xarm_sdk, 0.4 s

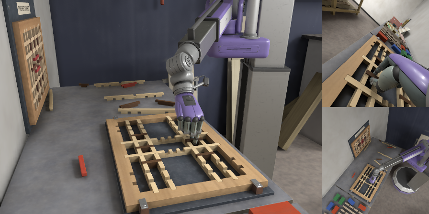R 235 744 831, 1 1 -100, -29 96 1, 0, tips 15 39 122, 16 59 122, 7 32 70, -8 29 65, -17 31 57. Base. Camera 293 1492 1202, 5 -94 -34, -100 -5 0
arm.set_servo_cartesian([234.9, 743.7, 830.6, 179.4, 0.6, -163.2])
arm.set_gripper_position(0)
arm.move_thumb(15.3, 39.3, 121.6)
arm.move_index(16.3, 59.4, 121.7)
arm.move_middle(7.2, 32.3, 70.5)
arm.move_ring(-8.0, 28.9, 64.5)
arm.move_little(-16.9, 31.0, 56.9)
base.move(0.0, 0.0, 0.0)

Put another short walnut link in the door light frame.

arm.set_servo_cartesian([235.2, 743.0, 819.4, 179.4, 0.6, -162.7])
arm.move_thumb(21.4, 74.8, 100.3)
arm.move_index(23.2, 24.4, 103.9)
arm.move_middle(7.2, 32.2, 70.3)
arm.move_ring(-7.8, 29.1, 63.4)
arm.move_little(-16.1, 31.1, 58.5)
base.move(0.0, 0.1, 0.0)
